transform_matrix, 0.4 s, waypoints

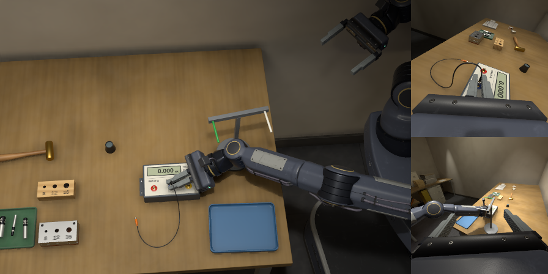R 280 -270 1192, 89 40 -22, 41 -91 1, 110. L 775 -134 868, 91 7 -42, 13 -99 12, 8. Camera 831 564 2423, -10 -47 -88, -98 20 1
right matrix: 0.196 0.410 0.891 0.280 0.103 -0.912 0.397 -0.270 0.975 0.014 -0.221 1.192; gripper: 0.110
left matrix: 0.406 0.127 0.905 0.775 0.158 -0.985 0.068 -0.134 0.900 0.115 -0.420 0.868; gripper: 0.008

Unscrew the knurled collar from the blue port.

right matrix: 0.195 0.410 0.891 0.280 0.103 -0.912 0.397 -0.271 0.975 0.014 -0.221 1.192
left matrix: 0.410 0.125 0.903 0.774 0.165 -0.984 0.061 -0.137 0.897 0.124 -0.425 0.868; gripper: 0.020
